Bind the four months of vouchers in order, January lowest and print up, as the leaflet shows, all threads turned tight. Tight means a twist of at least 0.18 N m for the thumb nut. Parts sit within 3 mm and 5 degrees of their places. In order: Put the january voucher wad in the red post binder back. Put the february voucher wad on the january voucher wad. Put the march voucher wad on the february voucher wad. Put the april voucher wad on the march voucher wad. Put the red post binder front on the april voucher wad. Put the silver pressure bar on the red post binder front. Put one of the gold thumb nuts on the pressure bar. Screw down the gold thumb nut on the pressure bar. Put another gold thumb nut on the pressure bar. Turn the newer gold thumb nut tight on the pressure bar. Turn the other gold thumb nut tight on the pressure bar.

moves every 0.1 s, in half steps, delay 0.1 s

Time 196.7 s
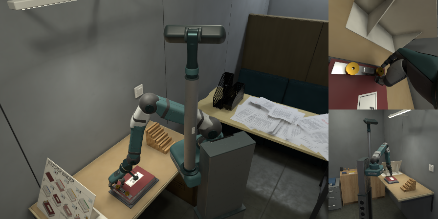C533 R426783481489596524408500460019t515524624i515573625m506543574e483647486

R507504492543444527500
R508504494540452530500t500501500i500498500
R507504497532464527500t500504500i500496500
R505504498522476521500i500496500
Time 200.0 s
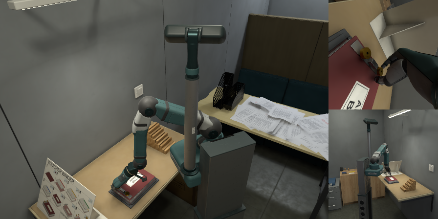C533 R427782480460582541428500431015t516526624i515568626m507544575e481650483

R504504498512488512500t500505500i500495500
Rt500504500
R499498503493506494500t500501499i500497499
R496498502484516483500t501512497i502486496m500500498
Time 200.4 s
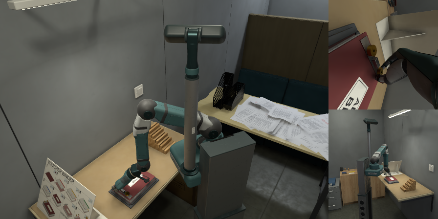C533 R427783480455579543431500428011t515529625i515566626m507544575e481652482

R495496502474528477500t502522492i504476491m500500497
R494496505465540472500t503528489i505472488m500500497
R494496505459550472500t504526490i504475489m500500497
R496494506457556473500t505527489i504474489m500500497
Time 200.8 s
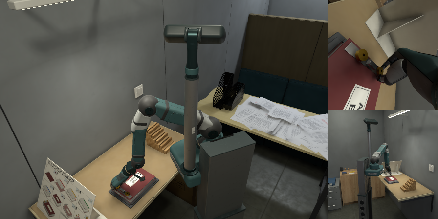C533 R426783481481593531414499449007t513531624i519562625m507544571e482648485

R499496507455560478500t506527489i501474489m500500497
R502500505455564483500t508526489i496475488m500500497
R502498505458558490500t511525490m500500497
R503498507467548495500t515524490m500500497
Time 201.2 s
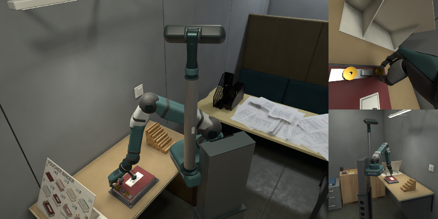C533 R426783481499600503400499490003t505534622i519561625m507544567e483647487

R503498507479530498500t519524490m500500497
R503498507491514500500t514523492m500500497
hold
Rm500501498
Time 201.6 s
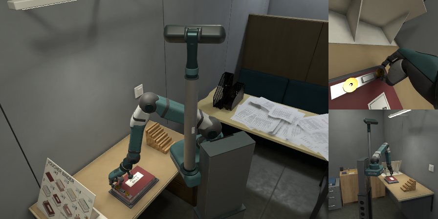C533 R426783481499600494400499504002t502536621i519561625m507544564e483647488

Rt515521492
Rt514516495i500479490m500501501
Rt512503500i499492497m500499506
Rt512490503i498507500m500498508
Rt513487504i498511501m500500506
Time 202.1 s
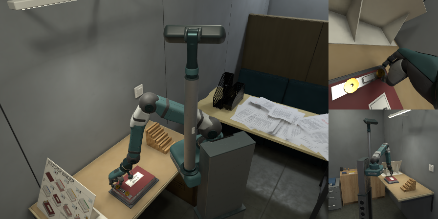C533 R426783480499600494400499504004t501534621i518561625m507544566e483647488

R503498507t515487503i498512501m500500506
Rt508493501i497508500
Rt503498500i499502500
Rt499500500i500499500
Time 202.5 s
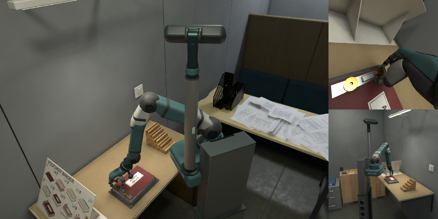C533 R426782481499600494400500504023t517520624i515574625m507543574e483647488

hold
Rt499501500
hold
hold
hold
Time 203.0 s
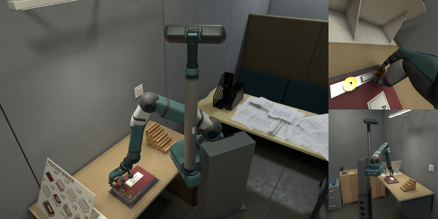C533 R426782482499600494400500504022t515521624i515573625m507543574e483647488

hold
R501500497
hold
R501500497
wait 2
R500498500
hold
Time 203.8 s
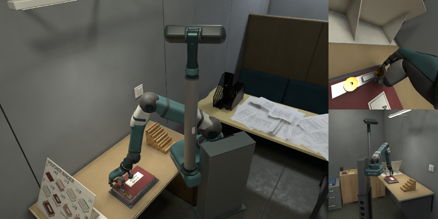C533 R426782481499600494400500504022t515521624i515573625m507543574e483647488

Rt500501500i500499500
Rt500503499i500497499
R501502497t501511498i501490498m500500498
R502502495509488500500t500504499i500496499m499500500
R501500493522468501500t501510498i501491498m500500498
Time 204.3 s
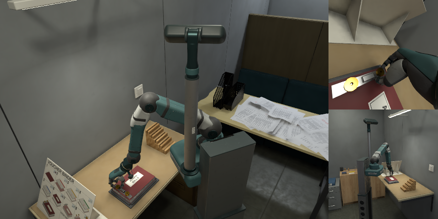C533 R427783481500600496400500501013t515527623i516566624m506543573e483647488

R501500493535450504500t502516496i502486496m500500497
R503500492542440510500t501512498i501489498
R505500491545436517500t500503500i500498500m500500497
R507502490547438521500t498498501i500502501m500500497
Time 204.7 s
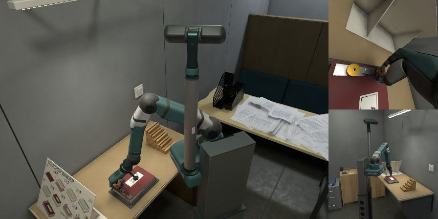C533 R427782480489597523408499461009t518530623i516565624m506543570e483647485

R507504492545444526500t496498500m500500497
R508504494540450530500t497502500i500498500m500501498
R506504495532462527500t498507499i500493499
R505504496523474522500t500509498i501492498m500501498
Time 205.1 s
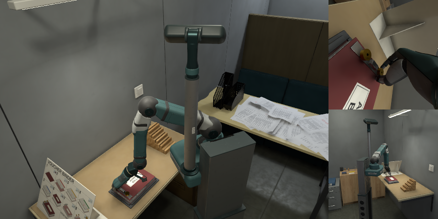C533 R427783480461582541428500431012t515528624i516565625m507544566e481650482

R504502498513486514500t500510498m500501498
Rt500511497i501492498m500500497
R498500501495506494500m500500498
R496498502486516484500
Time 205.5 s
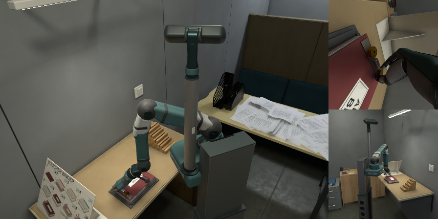C533 R427783480455579542431500428011t515529624i516564625m507545563e481652482

R493496503475528478500t500512497i501489497
R491496504466538474500t501514496i502487496
R492496506461548471500t502516495i502485495
R491496509457556473500t503519494i502483494
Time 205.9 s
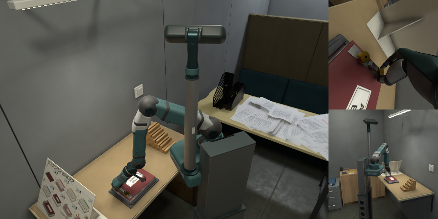C533 R427783480479593531415499447010t514529624i516563625m507545563e483647484

R492498510454562477500t503521494i502482494
R495498513453564484500t504522493i502481494
R498498510458560490500t505518494i503485495
R500500509465550496500t506511497i502491497m500501499
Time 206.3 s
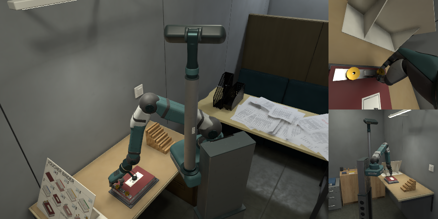C533 R426782480499600504401499489009t511530624i516563625m507545563e483646487

R501500508477532497500t507513497i501489497
R502500505490514498500t509516496i501487496
R502502504497504499500t508518495i501484495
Rt509520494i502482494
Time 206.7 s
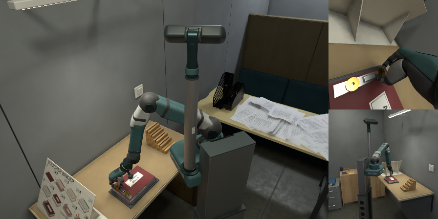C533 R426782480500600494400500504009t511530624i516563625m507546562e483647488

Rt509521493i502481493
Rt509520494i502482494
Rt504510498i501491498
Rt500499500i501500500
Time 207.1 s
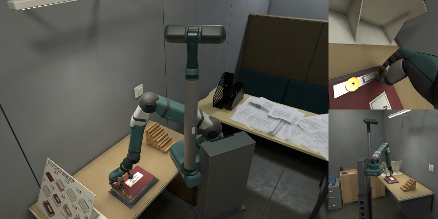C533 R426782480500600494400500504010t510530624i516563625m507546562e483647488

Rt500498500i500503500
Rt500496500i500504500
Ri500504500
R501500502
hold
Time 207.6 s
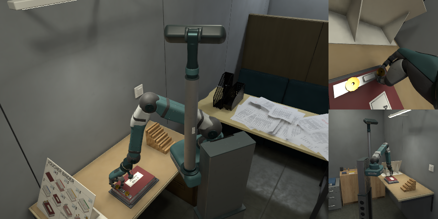C533 R427782481500600493400500504015t510526624i516567625m507546562e483647488

hold
R499500498509486500500i500502501
R500500496522468501500
R501500493536450506500
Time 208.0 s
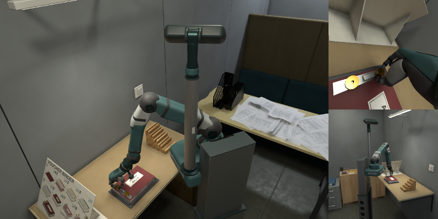C533 R427783481500600501400500493017t510526624i516569626m507546562e483646487

R502500490542440510500t502498500i499499500m500499505
R505502491545436517500t503498500m500499506
R507502492545438522500t504499501i499500500m500500506
R508504494545444526500m500499504
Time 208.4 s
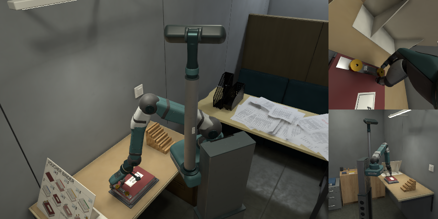C533 R427782480483594529413499451018t513524624i515569626m507545568e483647484

R508504494542450530500t502501500i500498500m500499507
R508504494535462528500t501506500i500494500
R507504497523474522500t501506500
R504504500513486514500t500505500i500494500
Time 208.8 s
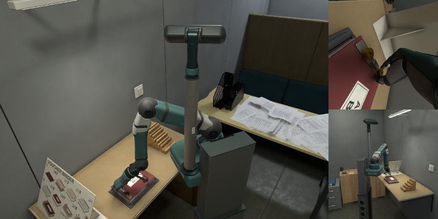C533 R427783479456579542431500428012t515527625i515565626m507543574e481651482

R500502500504496505500t501499500i501494500
R498500501495506494500t501507498i501492498m500500499
R496498502485516485500t502518495i503484494m500500497
R495496504474528477500t503528490i504476489
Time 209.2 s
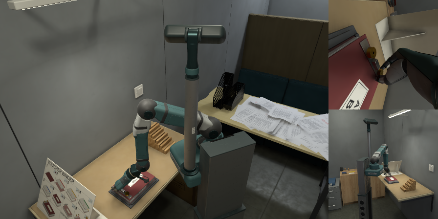C533 R427783479459581541429500430010t514528625i515562626m507544573e481651482

R494496505467538471500m500500497
R492496506461548471500m500500497
R493496510458556475500t506527490m500500497
R494496511455562478500m500500497
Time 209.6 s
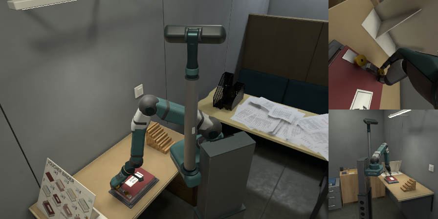C533 R427783480487596525410499457009t511529624i515562625m507544570e483647485

R497496512455564483500t508527490m500500497
R499498512458560490500
R500500511465550496500m500500497
R502500510478532499500
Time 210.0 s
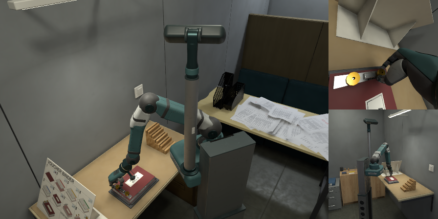C533 R426783480500600498400500497009t511529624i516562625m507544566e483647487

R501500508491514500500t509526490m500500497
R501500508
Rt512526490m500501498
Rt512525491i503477491
Rt506512497i501489496
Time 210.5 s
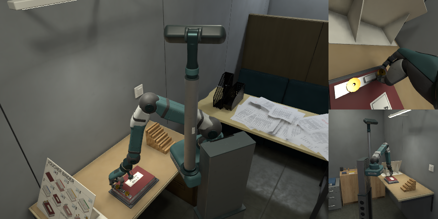C533 R426783480500600494400500503009t510529624i517562625m507545563e483647488

Rt499500500i499500500m500499501
Rt499497500i499502500
Rt499496500i499504500
Rt501492500i499508500m500500503
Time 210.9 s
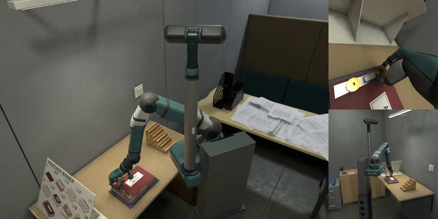C533 R426783480500600494400500504013t510527624i517565626m507544564e483647488

R501500502500500500500t503493500i498508499m500500506
Rt503496500i498505500m499500506
Rt503500500i499501500m499500506
R500498500m500500505
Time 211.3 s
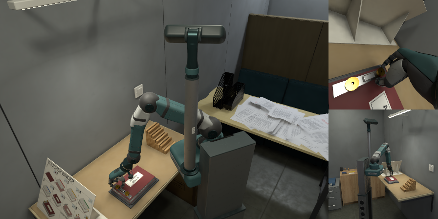C533 R427783481500600494400500504023t513520624i515573625m506544570e483647488

Rm500500502
R502492499m500500502
R502484499t501500500
R514470492502496499500
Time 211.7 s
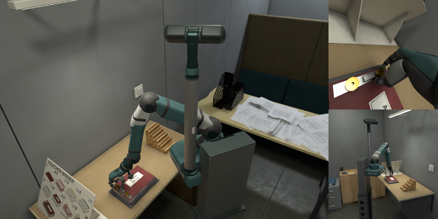C533 R427782481500600494400500504022t514521624i515573625m506543573e484645488

R532460479505490496500
R549472467506484493500
R558500459507480492500
R553516461507480492500
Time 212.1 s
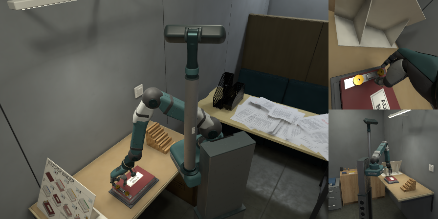C533 R434776476503600497400503495022t515521624i515573625m506543574e488639484

R541518469506484493500
R526512480503490497500
hold
hold
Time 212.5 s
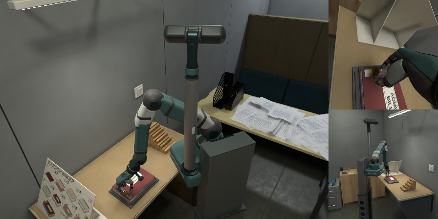C533 R441779470507600501401507485022t515521624i515573625m506543574e488639481

hold
hold
R502500499501498502500i500499500
R503502497507484506500t500502500i500497500
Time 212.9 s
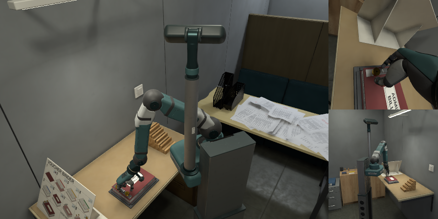C533 R442779470506600501401506485022t515521624i515573625m506543574e488639481

R503502492516470511500t501507499i501493499m500500498
R504504489523458516500t500502500i500498500m500501500
R506504489527452521500t500499500i500501500m500500501
R508504488530450522500
